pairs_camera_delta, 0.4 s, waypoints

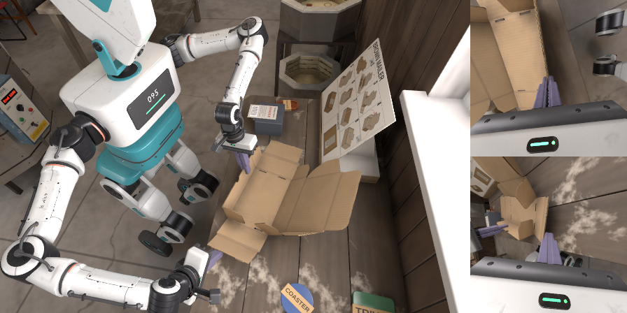R -49 279 813, 36 -3 93, -28 95 14, 0. L 39 46 1003, 24 66 71, -86 -19 46, 2. Base. Camera 1634, -7 -61 -79

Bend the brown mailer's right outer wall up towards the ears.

R: position x=+42 y=-62 z=-6 rotation rx=-1.9 ry=-0.9 rz=+0.9 | L: position x=-1 y=+1 z=+2 rotation rx=+0.2 ry=-0.2 rz=+0.8 grip=-2 | base forward=+0 left=+0 turn_left=+0.0
